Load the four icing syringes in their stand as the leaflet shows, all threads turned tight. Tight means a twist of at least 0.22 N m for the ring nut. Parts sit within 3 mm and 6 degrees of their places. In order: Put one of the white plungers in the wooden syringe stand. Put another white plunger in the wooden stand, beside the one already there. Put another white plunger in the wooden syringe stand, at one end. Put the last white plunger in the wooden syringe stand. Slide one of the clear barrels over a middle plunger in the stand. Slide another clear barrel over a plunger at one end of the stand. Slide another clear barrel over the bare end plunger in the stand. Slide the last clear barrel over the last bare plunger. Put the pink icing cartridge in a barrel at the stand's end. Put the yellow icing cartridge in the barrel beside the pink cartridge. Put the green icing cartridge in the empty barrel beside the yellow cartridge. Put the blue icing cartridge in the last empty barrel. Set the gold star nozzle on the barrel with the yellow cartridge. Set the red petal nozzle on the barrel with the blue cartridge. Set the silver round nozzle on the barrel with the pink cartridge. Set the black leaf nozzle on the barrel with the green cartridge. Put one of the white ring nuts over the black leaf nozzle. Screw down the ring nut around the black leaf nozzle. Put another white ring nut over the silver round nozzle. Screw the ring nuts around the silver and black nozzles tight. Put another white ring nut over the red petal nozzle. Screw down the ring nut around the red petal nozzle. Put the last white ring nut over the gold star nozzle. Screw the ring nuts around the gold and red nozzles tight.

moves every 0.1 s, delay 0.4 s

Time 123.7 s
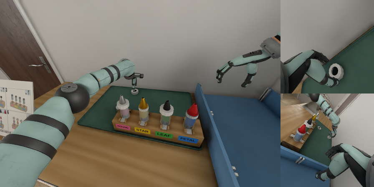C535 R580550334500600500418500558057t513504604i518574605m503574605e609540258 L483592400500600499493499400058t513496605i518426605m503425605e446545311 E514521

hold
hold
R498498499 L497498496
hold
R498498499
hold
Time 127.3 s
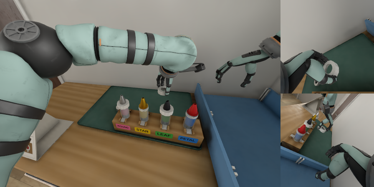C535 R580550334500600500418500558057t513504604i518574605m503574605e609540259 L523559340500600500524500403043t513488604i518433605m503433605e458504294 E514521

L522499465499495500500i500510499
L514514476500497500500t501484497i499510499
L505523489
L500520497
L498512499t501481497i499512499
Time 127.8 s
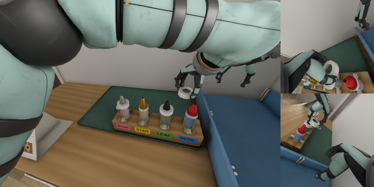C535 R580550334500600500418500558057t513504604i518574605m503574605e608540259 L538550319500600500534500406043t513488605i518432605m503433605e473497281 E514521

L498504499m500507499
Lt502480496i499513498
hold
L499499499t501481497i499512498
hold
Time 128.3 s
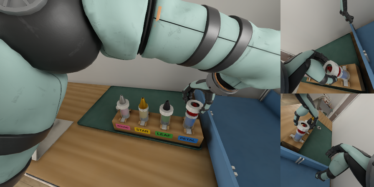C535 R580551334500600500418500558057t513504604i518574605m503574605e608540259 L540560315500600500536500407043t513488604i518432605m503433605e476500281 E514521

Lt501482497
L498498500t501483497i499511499m501506499
L498498501t501484498i499510499
hold
hold
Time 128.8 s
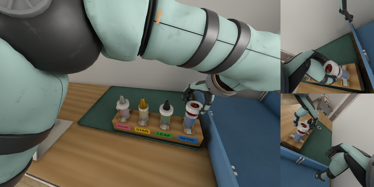C535 R580551334500600500418500558057t513504604i518574605m503574605e608540259 L541560315500600500536500407043t513488605i518433605m503433605e476500282 E514521

Lt501482497
Lt501481497i500512499
L499499499
L499501500
L499504500
L499507499t501483497i499511498
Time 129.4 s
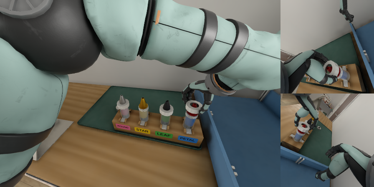C535 R580550334500600500418500558057t513504604i518574605m503574605e608540259 L540560315500600500536500407043t513488605i518432606m503433605e476500282 E514521

L499508499
L498507499
L498505499
L498503499
L498501500500510500500t501491499i499506499m500503499
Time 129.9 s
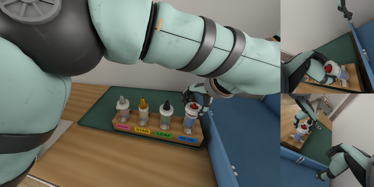C535 R580551334500600500418500558057t513504604i518574605m503574605e608540259 L541563315500600500536500407043t513488605i518433605m503433605e476501283 E514521

L499500500500530500500t500499500i500501500m500501500
L498499499500546500500t500499500
L497499499499551500500i500501500
L498499500500543499500m500501500
L499498500500524499500t500499500i500501500
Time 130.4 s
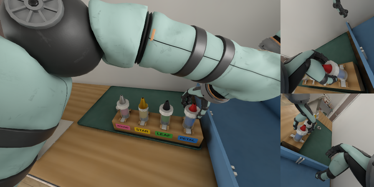C535 R580550335500600500418500558057t513504604i518574605m503574605e608540259 L541565316500600500516500401044t513489605i518432605m503432605e471502287 E514521

L499498499500509500500t500501500i500499500m500498500
Lt500502500i500498500m500497500
Lt499503500i500497500m500496500
L499499499t499503500i500496500m500496500
Lt499504500
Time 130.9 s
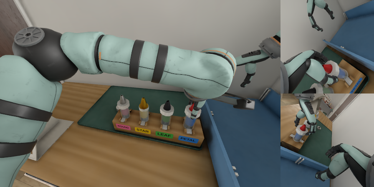C535 R580550334500600500418500558057t513504604i518574605m503574605e609540259 L541565315500600500457500410047t514491605i518431605m503432606e456510299 E514521

Lt500502500m500498500
R497496498t500499500i500502500m500502500 L499494499t500501500
R492490495500499500500 L499487499
R482490490500498500500 L493480502500497500500t500501500i499499500m501498500
R468498484500497500500t500499500 L483474507500490500500
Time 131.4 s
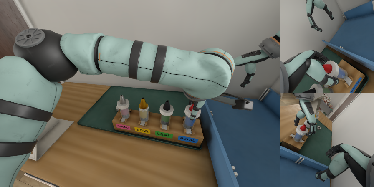C535 R580550334500600500418500558057t513504604i518574605m503574605e609540259 L541565315500600500457500410055t513495605i518427605m503427606e456510299 E514521

R458505479500497500500 L472473514500483499500
R454508477500497500500 L463478520500477500500i500499500
R452509477500496501500 L458484523500473500500
R453510477499496501500 L457488525500471500500
R457511478499496501500 L457495525500471501500
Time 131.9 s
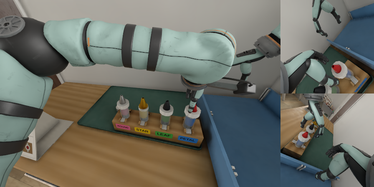C535 R565550327501600500416500554060t513503604i518576605m503576605e610540258 L532554320501600500474500403057t513495605i517426605m504425606e451504296 E514521

R464512481500497501500 L458507523500472501500
R474513487500498500500 L459517523501473501500
R486511493 L459521523501473501500
R495509497 L460523522500474501500
R498510498 L461524521500475501500
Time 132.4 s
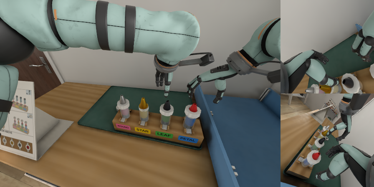C535 R544556317500600501413500549060t513503604i518576605m503576605e610543259 L512552333501600499522499402058t513496605i518425605m504425606e444498292 E514521

R499511499 L462527521500475501500
R500510499 L464529520500476501500
R500507499t500506500i500495500m500495500 L464529520501476501500
R499503499 L464529520501477500500
R499500499i500495500m500495500 L465529519500477500500
